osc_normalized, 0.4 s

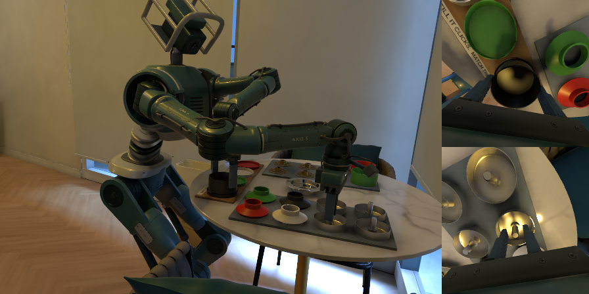R 589 -281 795, 1 0 -100, -18 -98 0, 32. L 266 -167 804, 0 0 -100, 77 -64 0, 89. Base. Camera 556 -1164 1159, -28 93 -24, 95 30 4

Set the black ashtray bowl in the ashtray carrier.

[-0.001, 0.002, -0.017, 0.000, 0.000, 0.000, 0.84, 0.000, -0.001, -0.058, 0.000, 0.000, 0.000, -0.82, 0.000, 0.000, 0.000]
